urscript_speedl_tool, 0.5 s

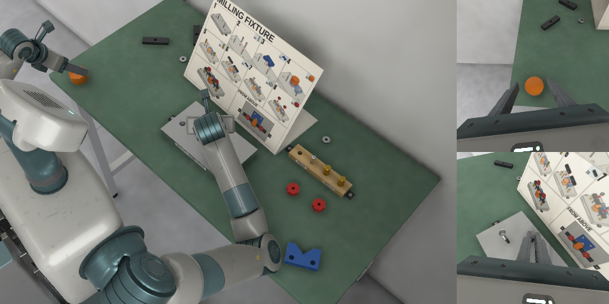R -32 1223 901, -1 75 66, 100 -2 3, 11. L -471 1214 1101, 32 83 47, 83 -1 -55, 77. Camera 2124, 1 84 54, 100 -2 0

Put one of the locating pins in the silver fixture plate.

speedl(in_tool([-0.001, 0.001, -0.001, 0.00, 0.00, 0.00]), a=5) # right
rq_move(210) # right
speedl(in_tool([0.000, 0.002, -0.001, 0.00, 0.00, 0.00]), a=5) # left
rq_move(101) # left
